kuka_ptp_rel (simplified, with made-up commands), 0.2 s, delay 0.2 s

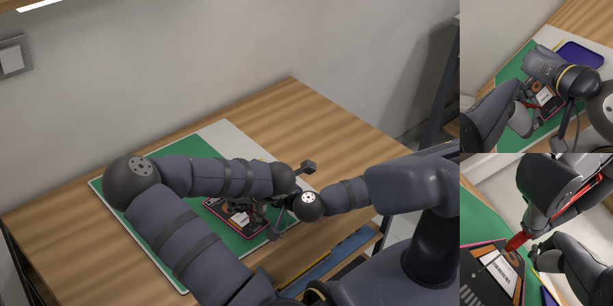R joints 69 24 -96 102 -25 -50 84, 608 68 836, 73 24 -64, 46 51 73, 0, tips 35 65 102, 20 42 63, 5 40 64, -10 38 59, -22 37 55. L joints 113 27 -116 122 67 -77 111, 471 81 855, -7 0 -100, -98 -21 6, 0, tips 17 -34 107, 19 -54 108, 6 -45 63, -10 -43 56, -22 -42 51. Torso joints 563. Base. Camera -283 470 1796, 69 -31 -66, -39 -92 2

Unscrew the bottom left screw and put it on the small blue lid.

R: PTP_REL {A1 -0.04, A2 0.01, A3 0.00, A4 -0.02, A5 -0.06, A6 0.02, A7 0.03}
L: PTP_REL {A1 0.49, A2 4.03, A3 -1.75, A4 -1.76, A5 4.89, A6 12.98, A7 -24.35}
L: GRIP(0.0)
